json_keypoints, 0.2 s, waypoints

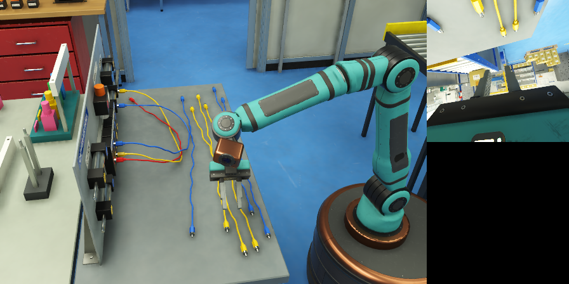R 657 466 981, -15 80 -58, -98 -19 -1, 30. Camera 617 1256 1803, 9 -79 -61, -99 -11 0
{"arm": {"points": [674.8, 370.1, 1050.4, 681.2, 471.2, 981.4, 632.2, 461.7, 981.0]}}

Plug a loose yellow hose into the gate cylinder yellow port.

{"arm": {"points": [656.3, 402.1, 1021.3, 650.3, 503.1, 952.1, 602.8, 488.1, 952.2]}}
